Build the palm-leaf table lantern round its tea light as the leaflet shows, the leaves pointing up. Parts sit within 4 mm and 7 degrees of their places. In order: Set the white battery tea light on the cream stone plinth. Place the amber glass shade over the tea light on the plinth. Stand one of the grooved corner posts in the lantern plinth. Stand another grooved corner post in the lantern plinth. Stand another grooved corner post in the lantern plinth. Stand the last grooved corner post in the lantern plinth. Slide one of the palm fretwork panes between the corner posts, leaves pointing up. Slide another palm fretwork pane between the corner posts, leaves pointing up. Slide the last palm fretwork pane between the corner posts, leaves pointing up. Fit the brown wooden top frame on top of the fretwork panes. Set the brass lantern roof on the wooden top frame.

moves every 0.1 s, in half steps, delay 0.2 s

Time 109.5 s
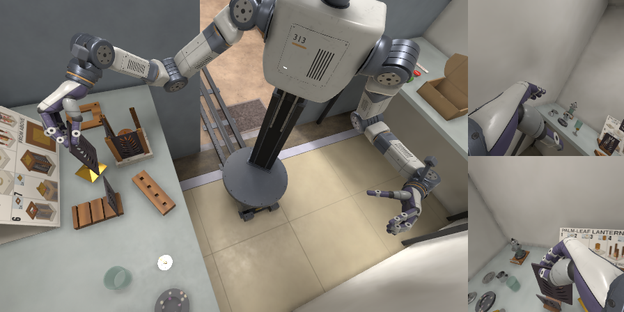C558 R420623330527566430410493458000t516539624i520555625m504553625r487551622l473552609e463651425 L628650304402519494502539592096t515512623i521394624m504394625r487393622l472396602e662668407

R529518606499496501500
R529518606
R526518606500496500500
R525520599499496501500e556528551
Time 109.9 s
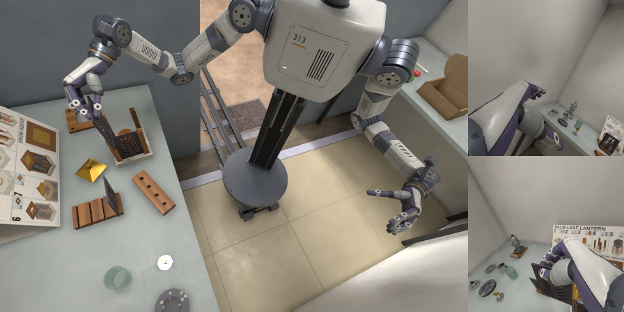C558 R426624352527566430410491457000t516539624i520555625m504553625r487551622l473552609e469657440 L628650304402519494502540592096t515512623i521394624m504394625r487393622l472396602e662668407

R525522594499496501500e558528544
R519520577t500510497i500493498e549520536
R515520558500498500500
R508520537
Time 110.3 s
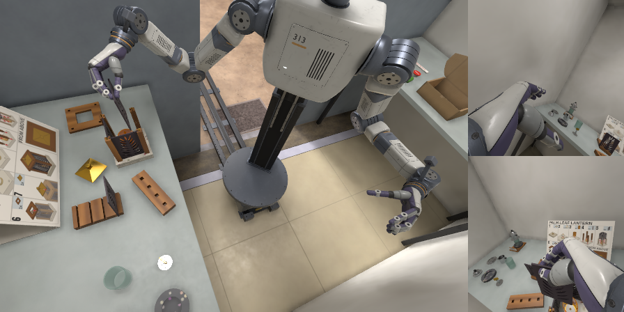C558 R433628374528566430411489455000t516539624i520555625m504553625r487551622l473552609e481663452 L628650304402519494502540592096t515512623i521394624m504394625r487393622l472396602e662668407

R503520517
R500516506
R500512500
R500506500
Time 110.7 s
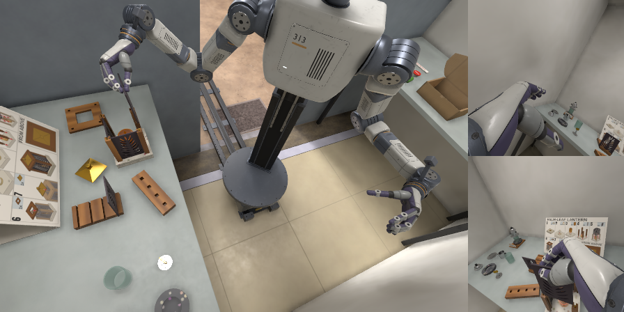C558 R435632382528566430412489454000t515539624i521554626m504553625r487551622l473552609e488666456 L628650304402519494502540592096t515512623i521394624m504394625r487393622l472396602e662668407

hold
hold
hold
R500504500497500503500
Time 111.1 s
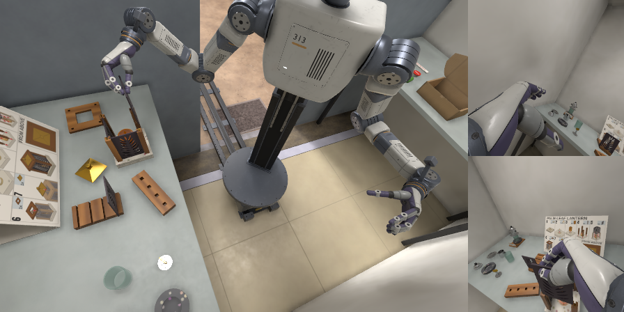C558 R435633382528566430412489454000t515539624i521554626m504553625r487551622l473552609e489666457 L628650304402519494502540592096t515512623i521394624m504394625r487393622l472396602e662668407

R499508501494500506500
R500508503494502506500
R501508501
R500512500499500501500
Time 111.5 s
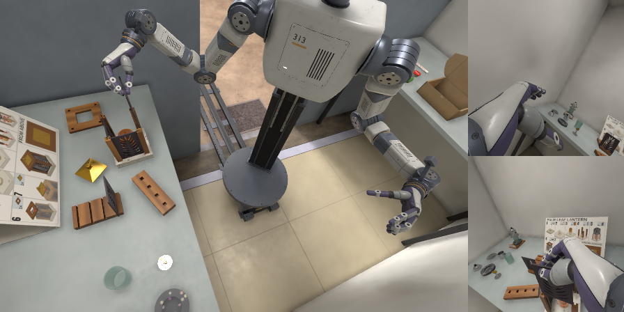C558 R435634383527565429412486454000t515539624i521554626m504553625r487551622l473552609e491667456 L628650304402519494502539592096t515512623i521394624m504394625r487393622l472396602e662668407

R500520500499500501500
R500524500
R500526500
R500532500
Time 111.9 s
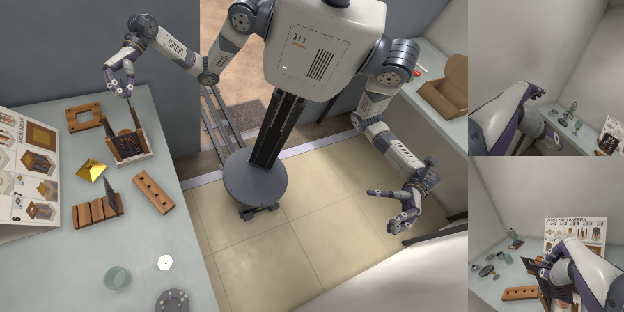C558 R435637383525564428412484455000t515539624i521554626m504553625r487551622l473552609e495669456 L628650304402519494502539592096t515512623i521394624m504394625r487393622l472396602e662668407

R500542500
R500562500
R500582500
R501590499e551508515
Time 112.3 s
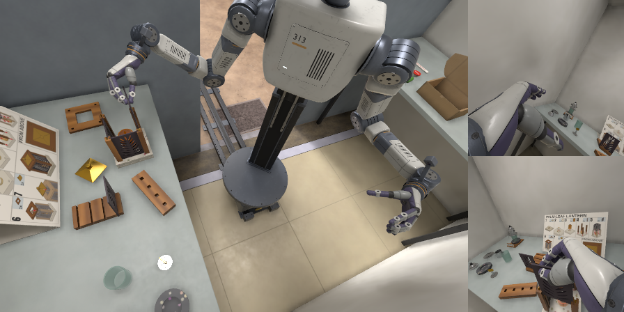C558 R435645383525564427412484455000t516539624i521554626m504553625r487551622l473552609e501671456 L628650304402519494502539592096t515512623i521394624m504394625r487393622l472396602e662668407

R501588499e541500530
R501574501e527494536
R500558503e517490534
R499540501e510492521
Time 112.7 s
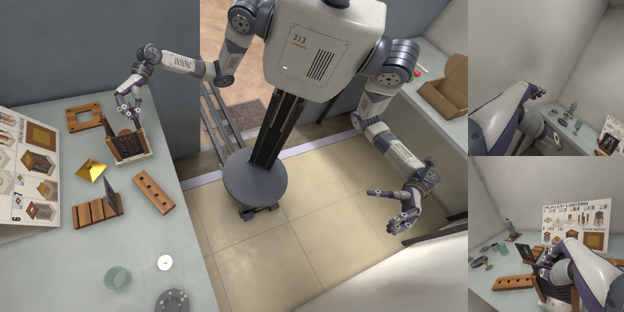C558 R435664382526564428412484455000t515539624i521554626m504553625r487551622l473552609e511672459 L628650304402519494502539592096t515512623i521394624m504394625r487393622l472396602e662668407

R500528500
R500516500
R500510500e497494514
R500508500e493490524
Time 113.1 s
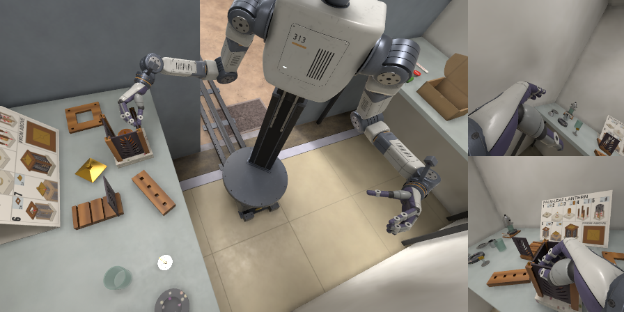C558 R435672383525564427412484455000t516539624i521554626m504553625r487551622l473552609e514671464 L628650304402519494502540592096t515512623i521394624m504394625r487393622l472396602e662668407

Re493490521
R500502500
R500502500
Rt499510496m500497498
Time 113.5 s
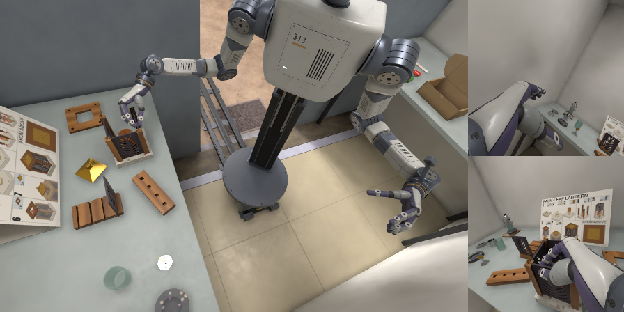C558 R435673383525564427412484455000t516539624i521554626m504553625r487551622l473552609e513670467 L628650304402519494502540592096t515512623i521394624m504394625r487393622l472396602e662668407

hold
Rt499507497i500495498m500498499
Rt500503499i500498499m500499500r500499500
R500500500t500499500i500501500m500501500r500501500l500501500
Rt500497500i500504500m500504500r500504500l500504500
Rt500495500i500505500m500506500r500507501l500506500
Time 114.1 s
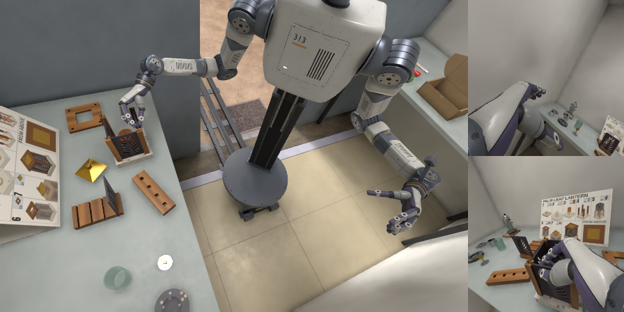C558 R435674383525564427412484455001t516538624i521555626m504553625r487551622l473552609e513669467 L628650304402519494502539592096t515512623i521394624m504394625r487393622l472396602e662668407

Rt499493500i500508500m500507501r500511500l500507500
Rt499496500i500505500l500506500
Ri500502500r500505499l500507500
hold
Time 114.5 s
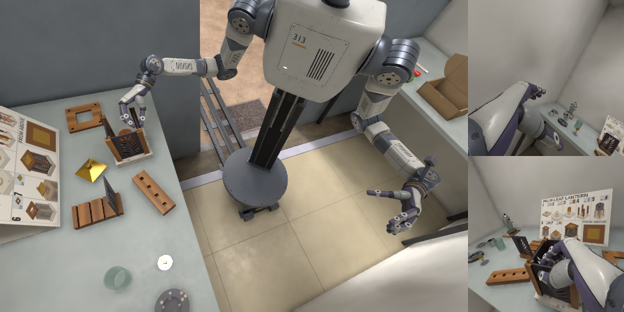C558 R435674383525564428412484455013t515533624i521561626m504560625r487560622l473559609e513669467 L628650304402519494502540592096t515512623i521394624m504394625r487393622l472396602e662668407

Rm500501500
R500490500
R500474500
R499456499
